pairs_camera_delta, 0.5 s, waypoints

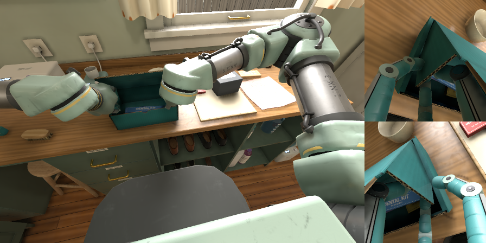R -38 -103 523, -15 -10 98, 61 77 17, 25, tips 0 -20 147, 18 10 146, -18 10 147. L -250 -74 494, -14 -11 98, 36 -93 -5, 0, tips 0 5 146, 8 -5 146, -5 -3 145. Base. Camera 445, 0 -64 -77

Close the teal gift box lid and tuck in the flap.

R: position x=+6 y=+38 z=-69 rotation rx=-13.5 ry=+3.2 rz=+2.5 grip=-1 thumb thumb_x=+0 thumb_y=+0 thumb_z=+0 index index_x=+0 index_y=+0 index_z=+0 middle middle_x=+0 middle_y=+0 middle_z=+1 | L: position x=+0 y=+2 z=+2 rotation rx=-0.8 ry=-0.1 rz=+0.2 grip=+31 thumb thumb_x=+0 thumb_y=-24 thumb_z=-17 index index_x=-30 index_y=+18 index_z=-25 middle middle_x=+28 middle_y=+16 middle_z=-26 | base forward=+0 left=+0 turn_left=+0.0
